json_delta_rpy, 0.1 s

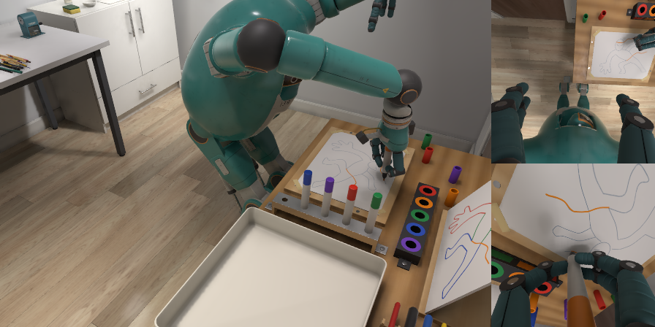R 512 -245 859, 2 18 -98, -65 75 12, 7, tips 0 -14 129, 12 10 131, -12 11 131. L 371 23 1128, 0 0 -100, 0 -100 0, 126, tips 0 75 145, 12 -74 147, -12 -74 147. Base. Camera 594 -1041 1424, -42 68 -60, 86 51 -1

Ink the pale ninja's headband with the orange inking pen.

{"right": {"position": {"x": 2.0, "y": -2.8, "z": 0.0}, "grip": 0.00}}
